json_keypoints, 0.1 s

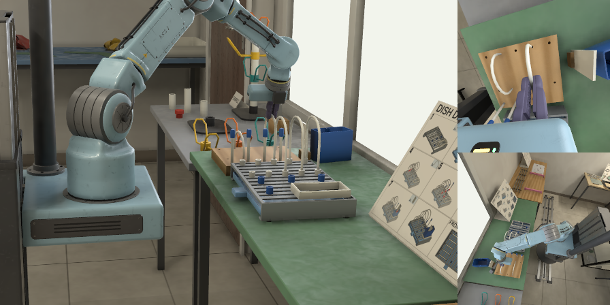R 562 401 112, -1 36 -93, 100 0 -1, 5. Base. Camera -33 -1624 538, 22 94 -25, 98 -22 2
{"arm": {"points": [563.0, 357.8, 224.3, 549.4, 400.6, 112.3, 574.2, 400.6, 112.1]}, "base": [0.0, 0.0, 0.000]}

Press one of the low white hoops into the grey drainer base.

{"arm": {"points": [562.9, 357.8, 229.9, 551.7, 400.6, 117.9, 571.7, 400.6, 117.6]}, "base": [0.0, -0.1, 0.000]}
